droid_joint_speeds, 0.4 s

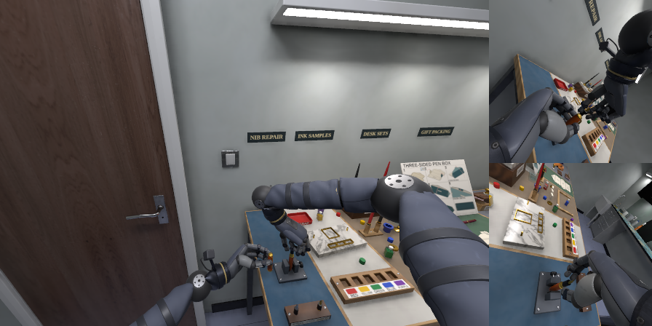R joints 105 28 -120 84 98 -106 168, 531 -253 114, 0 -1 -100, -46 -89 0, 20, tips 15 29 124, 24 64 125, 7 65 125, -10 40 66, -21 39 59. L joints 39 16 -61 84 113 -17 17, 519 -162 106, -29 -96 -5, -96 29 0, 12, tips 16 -33 124, 21 -59 126, 4 -59 125, -13 -58 121, -27 -55 109. Torso joints 722. Base. Camera 142 -16 593, 92 -17 -36, -18 -98 0

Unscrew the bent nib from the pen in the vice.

[0.00, 0.00, 0.00, 0.00, -0.01, 0.00, -0.01, 0.88, -0.001, 0.012, 0.000, 0.000, -0.011, 0.000, 0.000, -0.015, 0.000, 0.000, 0.000, 0.000, 0.000, 0.000, 0.000, 0.00, 0.00, 0.00, 0.00, 0.00, 0.00, 0.00, 1.00, -0.003, 0.001, 0.001, 0.000, 0.003, 0.001, 0.000, 0.000, 0.000, 0.000, 0.000, 0.000, 0.000, 0.000, 0.000, 0.000, 0.000, 0.000, 0.000]
